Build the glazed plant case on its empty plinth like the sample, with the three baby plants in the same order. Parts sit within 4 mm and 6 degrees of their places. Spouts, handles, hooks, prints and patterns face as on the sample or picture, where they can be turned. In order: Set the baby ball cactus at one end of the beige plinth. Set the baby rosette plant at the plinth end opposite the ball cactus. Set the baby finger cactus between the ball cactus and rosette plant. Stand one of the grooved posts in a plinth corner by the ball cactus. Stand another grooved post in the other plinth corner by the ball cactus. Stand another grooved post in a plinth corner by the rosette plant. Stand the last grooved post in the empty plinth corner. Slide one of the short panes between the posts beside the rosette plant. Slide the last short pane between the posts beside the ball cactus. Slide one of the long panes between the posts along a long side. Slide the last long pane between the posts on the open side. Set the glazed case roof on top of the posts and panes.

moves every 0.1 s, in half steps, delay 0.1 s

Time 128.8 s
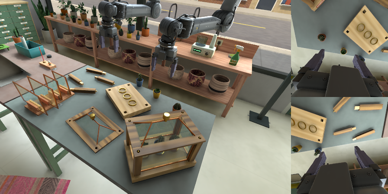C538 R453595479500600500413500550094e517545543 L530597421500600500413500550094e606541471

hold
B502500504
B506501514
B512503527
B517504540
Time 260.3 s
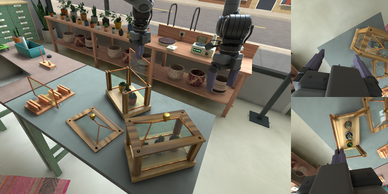C538 R500587435500600499415500448003e437496402 L581582371506599485407500464094e611545462

hold
hold
R500514500
R500530500
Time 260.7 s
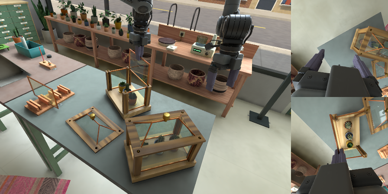C538 R500588435500600499415500448003e436496403 L581582371506599485407500464094e611545462

R498544501
R499554498
R500560500e498520517
R500562500e503520513
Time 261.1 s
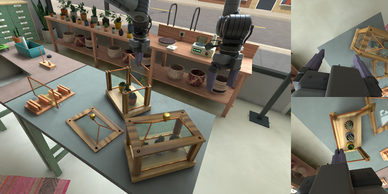C538 R500597435500600499415500448003e435500407 L581582372506599485407500464094e611545462

R502562499e504522512
R500558500e506522511
R500548500e507518509
R500538500e506514508
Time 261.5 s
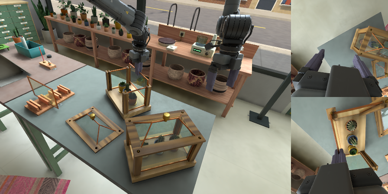C538 R500611435500600499415500448003e436505409 L581582372506599485407500464094e611544462

R500528500e502514509
R500520500e497514512
R499510498
hold
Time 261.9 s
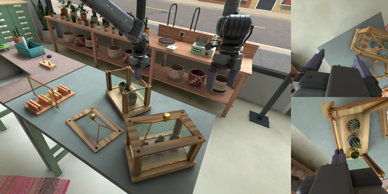C538 R500618435500600499415500448003e437508411 L581582372506599485407500464094e611545462

hold
R500504500498500501521
hold
hold
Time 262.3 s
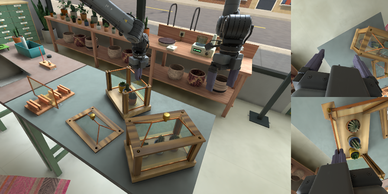C538 R500618435500600500415500448003e437508412 L581582371506599485407500464094e611544462

hold
hold
hold
hold
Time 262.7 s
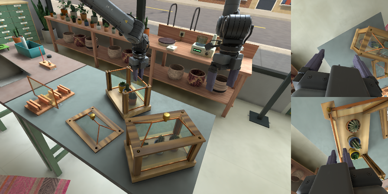C538 R500618435500600499415499447024e437509412 L581582371506599485407500464094e611544462

hold
R500484500
R497466500
R480454498
R459450493500496500500
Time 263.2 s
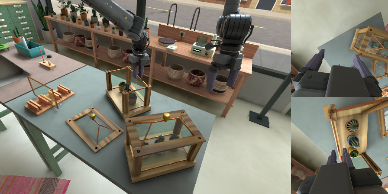C538 R499613435500600499415499447024e435507411 L581582371506599485407500464094e611544462

R433462486500492500500
R410480481502490499500e406442555
R398490483502488499500e400446580
R397494484500488500500e414448585
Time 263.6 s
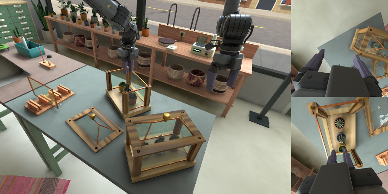C538 R483606432500600500418500442024e420497418 L581582371506599485407500464094e611544463

R398498480500488500500e431446574
R397500478500488500500
R398502480500488500500e454456571
R398502483500488500500
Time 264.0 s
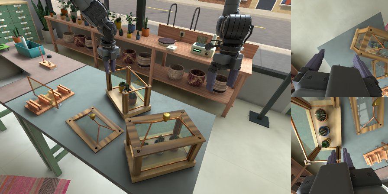C538 R460606428500600500424500435024e404485435 L581582371506599485407500464094e611545463

R397504484500488500500
R397504478498490501500
R398504480498490501500
R398504480500488500500
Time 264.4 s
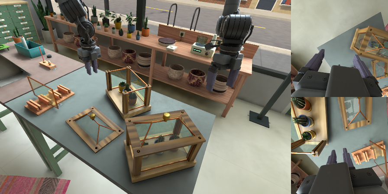C538 R437606424500600499430500429024e398477447 L581582371506599485407500464094e611544463

R397506481500488500500
R398508480500488500500
R400508482500488500500
R398508480500490500500
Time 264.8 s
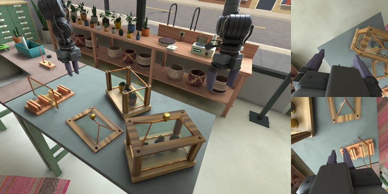C538 R415608420501600500437500423024e396473453 L581582372506599485407500464094e611544463

R397510481500490503500
R400512482500488503500
R400514482500488500500e506514472
R402516482500490500500
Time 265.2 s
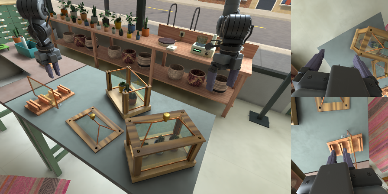C538 R392610417500600500444500417024e396474453 L581582372506599485407500464094e611544463

R417516481498492501500
R437518491500492500500
R459516493
R476510496500498503500
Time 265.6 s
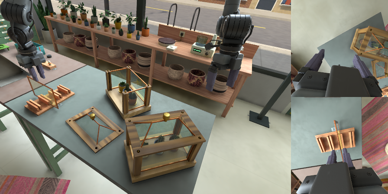C538 R375614414501600500449500414024e399479446 L581582372506599485407500464094e611545462

R490504497
R497502500
R500500500500500500500
hold
R500500500
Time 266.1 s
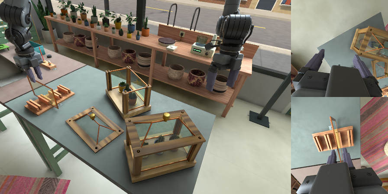C538 R373615413500600500450500414024e400480444 L581582371506599485407500464094e611545462

hold
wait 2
R500512500
R501524502
R501532502
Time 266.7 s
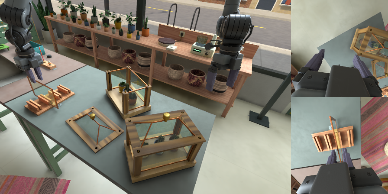C538 R373617413500600500450500414024e400481444 L581582372506599485407500464094e611545462

R500536500500500500476
R499530498
R500518500
hold
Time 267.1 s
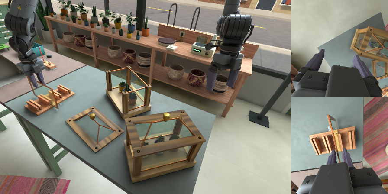C538 R374624413500600500450500414024e403488441 L581582371506599485407500464094e611545462

R500502500
hold
hold
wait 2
R500484500
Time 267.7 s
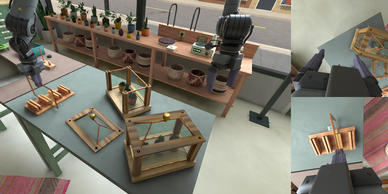C538 R373624413500600500450500414003e403489440 L581582371506599485407500464094e611545462

R500466500
R500442500
R513428500502502499500
R540428502502506499500
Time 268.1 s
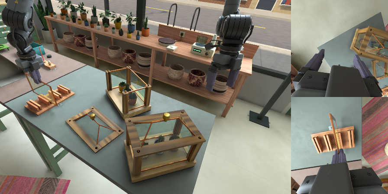C538 R374617413500600499449499414003e400482444 L581582371506599485407500464094e611545462

R569434504500510500500
R589446507500512500500
R596456506500514497500
R599462504500514497500
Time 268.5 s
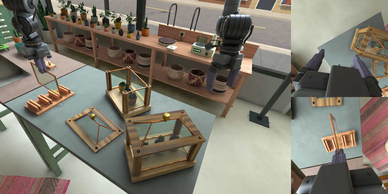C538 R387602414499600500444499417003e395470455 L581582372506599485407500464094e611545462

R601466506500514500500
R602468507500514500500
R601468506500514497500
R601468506500514497500
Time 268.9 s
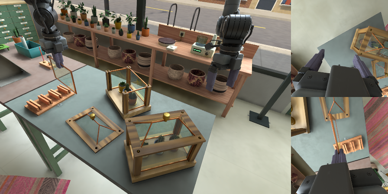C538 R409594415499600500435499424003e394467460 L581582372506599485407500464094e611545462

R601470506500514500500
R602472507500516500500
R602474507502516499500e505510461
R602474507502514499500e508510448
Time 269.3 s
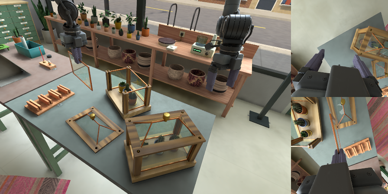C538 R431587416500600499427499432003e395467458 L581582372506599485407500464094e611545462

R604474503500514500500
R605480507500516500500
R602484507500516500500
R586490507502512499500
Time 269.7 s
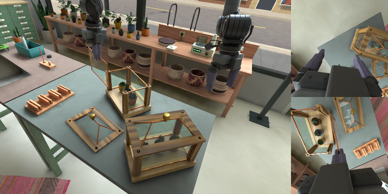C538 R454582418500600500419499441003e398471444 L581582371506599485407500464094e611544462

R568496506502510499500
R545500503
R527502502500504500500
R513502500
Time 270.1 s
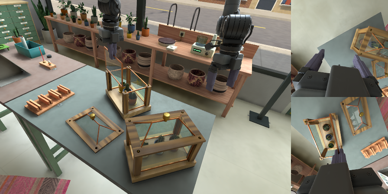C538 R470581419500600500415500447003e404477430 L581582371506599485407500464094e611544462

hold
hold
hold
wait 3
R500506500
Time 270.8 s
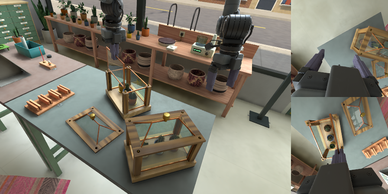C538 R471581419500600500415500448003e405478428 L581582372506599485407500464094e611544462

R500514500497500500500
R502516499
R500514500
R502510499
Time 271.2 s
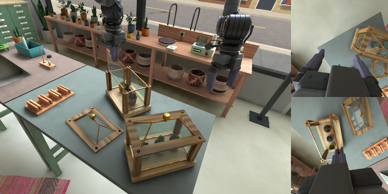C538 R471584418500600499415499448003e406479429 L581582372506599485407500464094e611544462

R500508500
R500508500
R500510500
R500510500e502498493
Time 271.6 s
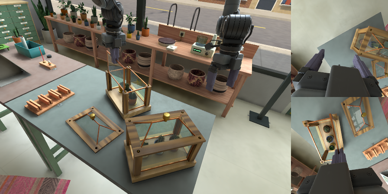C538 R472586418500600499415500448003e406480428 L581582372506599485407500464094e611544462

R500510500e502498493
R499506498
hold
R500500500
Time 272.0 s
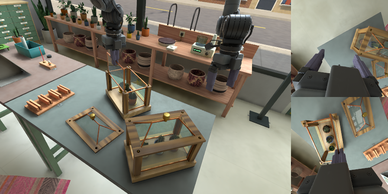C538 R471588418500600499415500448003e407481427 L581582371506599485407500464094e611544462

hold
R500502500
R500514500
R500528500
R500542500
R500554500
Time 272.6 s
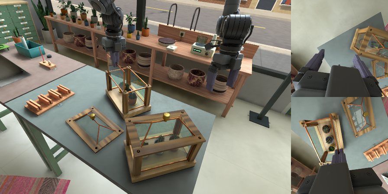C538 R472591418500600499415500448003e407482427 L581582372506599485407500464094e611544462

R500560500
R500562500
R500562500
R498558501e520528490
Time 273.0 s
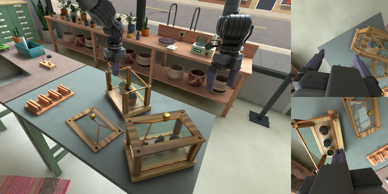C538 R472603418500600499415500448003e410489426 L581582372506599485407500464094e611544462

R498548501
R500538500
R500528500
R500520500
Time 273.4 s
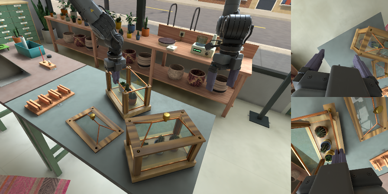C538 R471616418500600499415500448003e414495424 L581582371506599485407500464094e611544462

R500510500
hold
hold
R500504500500500500521
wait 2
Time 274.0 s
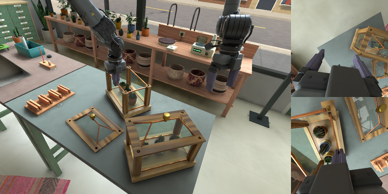C538 R472618418500600499415500448003e415496424 L581582371506599485407500464094e611544462

hold
hold
hold
hold
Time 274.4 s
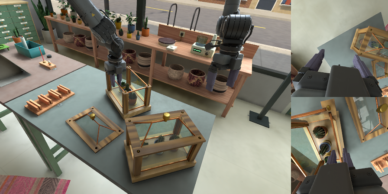C538 R472619418500600499415500448024e415496424 L581582372506599485407500464094e611544462

hold
R500484500
R498468497
R493456485500498500500
R487454470500494500500
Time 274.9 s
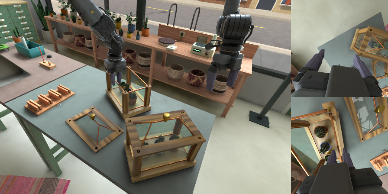C538 R471615418500600499415500448024e414494424 L581582371506599485407500464094e611544462

R474468447500490500500e493468491
R464492427500486500520e499474483
R460518419500484500500
R463536423500484500500
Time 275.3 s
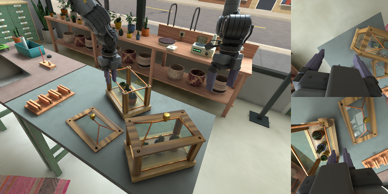C538 R466609407500600499419500442024e412488423 L581582371506599485407500464094e611545463

R464544424500484500500
R465546426500486500500
R462548425500486500500
R465548429500486500500e543522467
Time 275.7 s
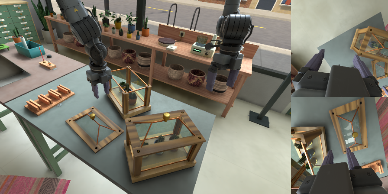C538 R458618390500600500426500432044e417491418 L581582371506599485407500464094e611545462

R471542439500488500500e541522471
R479534453498492501500e536520477
R485524471498494501500e525516486
R491514482
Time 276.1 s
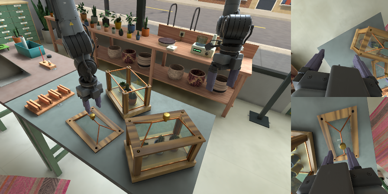C538 R451627377501600500433500426044e425496412 L581582371506599485407500464094e611544462

hold
R499502498
hold
hold
hold
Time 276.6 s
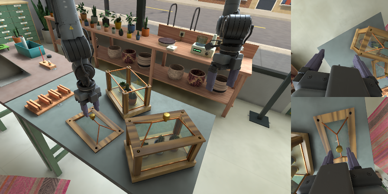C538 R450629375500600499434500425044e427497411 L581582371506599485407500464094e611544463

R498510501
R498520501
R501530502501498502500
R502532499501498502460
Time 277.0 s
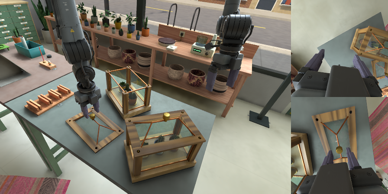C538 R449631375500600500434500425044e428499411 L581582372506599485407500464094e611544463

R500526500500500500460
R500516500500500500460
hold
hold
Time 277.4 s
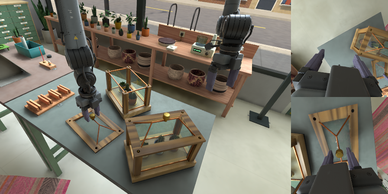C538 R450637375500600500434500425044e433503410 L581582372506599485407500464094e611544462

hold
R498500501500500500460
R500500500500500500472
hold
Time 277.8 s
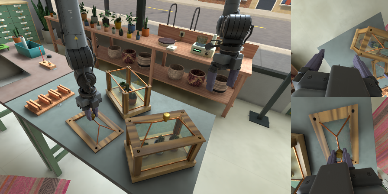C538 R450637375500600500434500425023e433503410 L581582371506599485407500464094e611544462

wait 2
R500486500
R501468502
R502446503500502500500
R506428511500504500500
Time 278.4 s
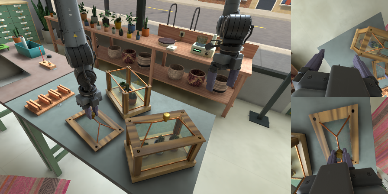C538 R450634375500600500434500425023e430501411 L581582372506599485407500464094e611544463

R512414519e449440512
R514408522502504499500e449438516
R516406523502504499500e453444521
R516406523500504500500e457446523
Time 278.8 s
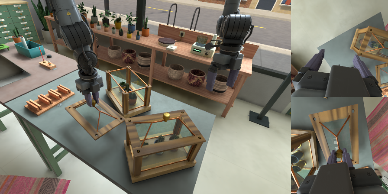C538 R452616379500600500432500426023e420489413 L581582372506599485407500464094e611544463

R519408528500504500500e463450524
R523412533502506499500e468458525
R532428548502508499500e476472524
R542446564500510500500e485486519
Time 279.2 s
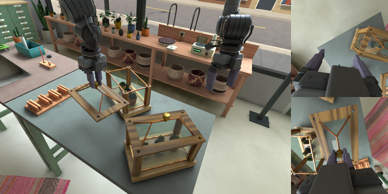C538 R456598384500600500430500428023e411478419 L581582372506599485407500464094e611544463

R552470576500512500500e493498511
R554486580500512500500e501510502
R555494584502512499500e506514495
R555496584502514499500
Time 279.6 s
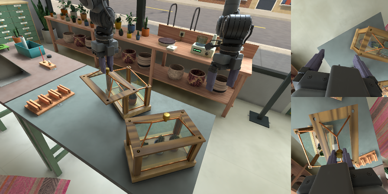C538 R467587401499600500424499435023e409477422 L581582371506599485407500464094e611544462

R555500581500514500500
R554506580502512499500
R546510568502510499500
R535512551502508499500
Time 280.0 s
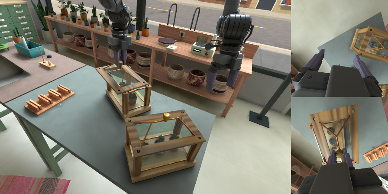C538 R479588419500600500417500444023e413483419 L581582372506599485407500464094e611544462

R524510534500506500500
R513506520
R506504508
R501500502
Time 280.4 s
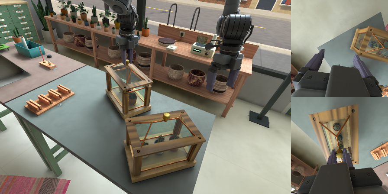C538 R485590427500600500415500447023e417489416 L581582372506599485407500464094e611544462

hold
hold
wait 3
R499506498e504498495
R499514498
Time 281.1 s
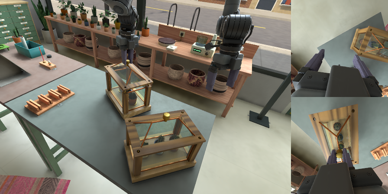C538 R485590427500600500415500447023e417489416 L581582372506599485407500464094e611544462

R500514500
R501510502
R500508500
R500508500
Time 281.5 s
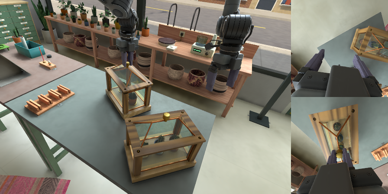C538 R485593427500600500415500447023e418490416 L581582372506599485407500464094e611545462

R500508500
R500508500
R500506500
R500504500
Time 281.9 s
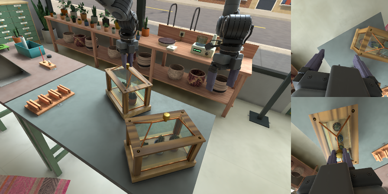C538 R485595427500600500415500447023e418491416 L581582371506599485407500464094e611545462

R500504500
hold
hold
R500504500500500500521
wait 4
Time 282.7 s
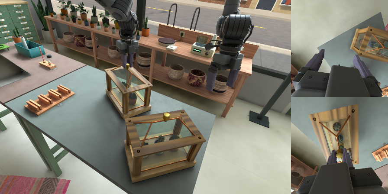C538 R485595427500600500415500447023e418491416 L581582371506599485407500464094e611545462

hold
hold
hold
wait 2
R500488500
